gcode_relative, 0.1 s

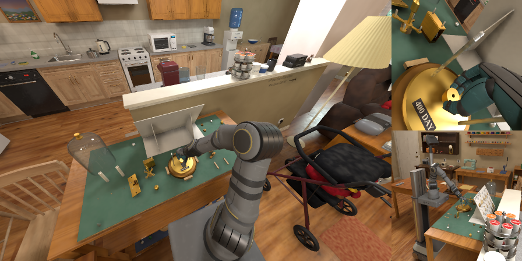R 454 42 69, -1 1 -100, 91 40 0, 22, tips 12 21 105, 18 56 105, 3 56 105. Base. Camera 17 128 709, 68 -27 -68, -37 -93 0

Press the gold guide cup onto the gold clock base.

G91 G1 X0.2 Y0.1 Z-0.9 A0.0 B0.0 C0.0 S6.7
